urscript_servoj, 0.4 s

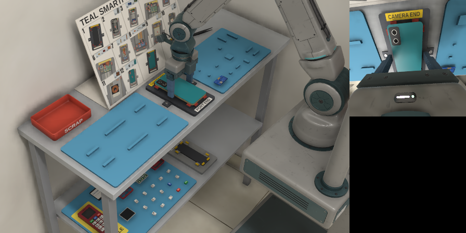R joints -9 28 9 116 -7 36 18, 488 126 34, -1 0 -100, 7 -100 0, 86. Torso joints 493. Base. Camera -347 1124 1134, 47 -55 -69, -74 -67 4
servoj([-0.1548, 0.4971, 0.1550, 2.0301, -0.1145, 0.6278, 0.3136])
rq_move(56)
set_torso([0.493])
set_base([0.000, 0.000, 0.0000])

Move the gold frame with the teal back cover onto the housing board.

servoj([-0.1550, 0.4982, 0.1543, 2.0305, -0.1150, 0.6259, 0.3136])
rq_move(104)
set_base([0.000, 0.000, 0.0001])
